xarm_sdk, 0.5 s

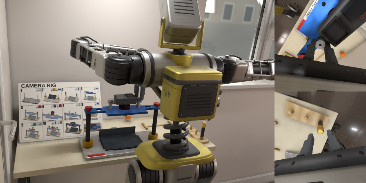R 283 -359 148, 0 0 -100, -87 -50 0, 36. L 336 17 260, 0 0 -100, 89 46 0, 24. Base. Camera -772 477 668, 88 -36 -30, -35 -93 8
right.set_servo_cartesian([282.6, -359.3, 147.9, -179.9, 0.1, -60.1])
right.set_gripper_position(277)
left.set_servo_cartesian([336.1, 17.2, 259.9, 180.0, -0.2, 117.3])
left.set_gripper_position(187)
base.move(0.0, 0.0, 0.0)

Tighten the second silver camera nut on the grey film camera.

right.set_servo_cartesian([282.3, -359.3, 147.6, -180.0, 0.1, -60.1])
left.set_servo_cartesian([336.1, 18.0, 259.8, 180.0, -0.2, 64.3])
left.set_gripper_position(109)
